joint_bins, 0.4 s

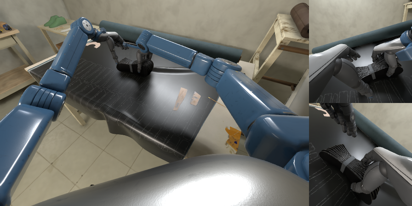R joints 74 25 -71 72 43 -71 67, 979 -138 58, 6 15 -99, 95 -30 1, 72, tips 24 14 177, 28 109 178, 6 107 178, -18 104 173, -38 121 157. L joints 71 7 -36 48 63 -66 -6, 1006 -17 158, -5 -37 -93, -84 51 -16, 136, tips 21 15 175, 30 -148 177, 6 -149 178, -18 -150 173, -40 -147 146. Torso joints 397. Camera 137 -22 587, 64 -17 -75, -26 -97 0

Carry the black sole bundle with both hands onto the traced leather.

128 129 128 124 136 138 110 108 127 128 128 128 128 128 128 128 128 129 128 128 128 128 128 141 113 134 84 139 136 96 255 128 128 128 128 128 128 128 128 128 128 128 128 128 128 128 128
